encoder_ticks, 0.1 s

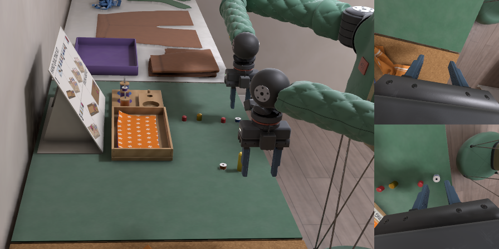R joints 91 60 -98 141 85 -85 -3, 491 -208 64, 0 0 -100, -99 11 0, 37. L joints 100 73 -93 117 -84 94 -52, 649 429 181, 0 0 -100, -99 11 0, 59. Torso joints 569. Camera 1134 1622 891, -22 -88 -43, -97 22 6
3088,2735,933,3655,3011,1079,2019,37,3188,2881,990,3383,1087,3120,1454,59,569

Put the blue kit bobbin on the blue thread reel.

3067,2733,923,3651,2984,1090,2020,37,3188,2882,990,3384,1087,3120,1454,59,569
